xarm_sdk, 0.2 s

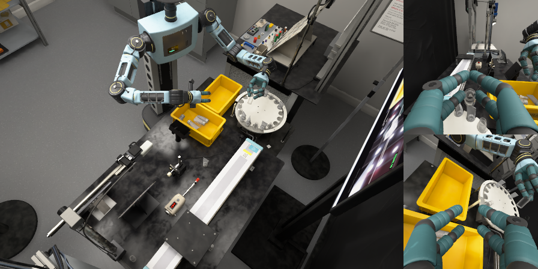R 487 -77 1015, 0 83 -56, 75 37 55, 23, tips 19 -20 131, 19 19 131, -19 18 131, -19 -18 131. L 632 118 1056, 41 -91 -9, -91 -41 -1, 0, tips 19 4 131, 19 -9 131, -19 -16 131, -19 13 131. Base. Camera 1170 -691 2110, -40 35 -85, 60 80 5
right.set_servo_cartesian([487.3, -76.8, 1015.2, 135.6, -38.4, 147.7])
right.set_gripper_position(172)
right.move_thumb(18.9, -19.8, 131.1)
right.move_index(18.6, 19.1, 131.2)
right.move_middle(-18.6, 18.2, 130.6)
right.move_ring(-18.6, -18.2, 130.6)
left.set_servo_cartesian([631.7, 117.5, 1056.0, -172.3, -84.9, -73.6])
left.set_gripper_position(0)
left.move_thumb(18.6, 4.4, 130.9)
left.move_index(18.6, -8.7, 130.7)
left.move_middle(-18.6, -16.1, 131.0)
left.move_ring(-18.6, 13.4, 131.2)
base.move(0.0, 0.0, 0.0)

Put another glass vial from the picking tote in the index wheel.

right.set_servo_cartesian([481.4, -88.8, 1003.3, 142.1, -27.7, 149.1])
right.set_gripper_position(180)
right.move_thumb(18.5, -20.2, 130.9)
right.move_index(18.6, 19.9, 131.7)
right.move_middle(-18.6, 20.0, 130.7)
right.move_ring(-18.6, -20.0, 130.7)
left.set_servo_cartesian([700.9, 151.2, 1038.1, -183.9, -72.2, -44.6])
left.move_thumb(18.6, 2.2, 129.9)
left.move_index(18.6, -5.5, 129.5)
left.move_middle(-18.6, -10.8, 129.2)
left.move_ring(-18.6, 8.0, 129.6)
